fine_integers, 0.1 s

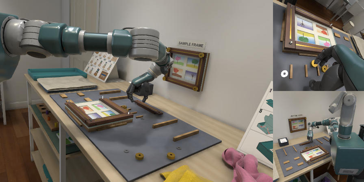R 301 -528 885, 2 2 -100, -6 100 1, 42, tips 15 18 124, 24 74 126, 6 76 125, -10 40 66, -22 39 59. Base. Camera -624 -460 1188, 96 -6 -27, -3 -99 10
30096,-52827,88476,-986,31180,242,4162,1487,1819,12447,2382,7374,12564,623,7588,12538,-971,4046,6583,-2162,3877,5905,0,0,0

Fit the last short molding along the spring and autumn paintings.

34304,-55938,88377,-5326,30783,6,2698,1587,3119,12147,2282,6674,12364,623,6888,12338,-971,4046,6383,-2062,3977,5806,-14,-7,1
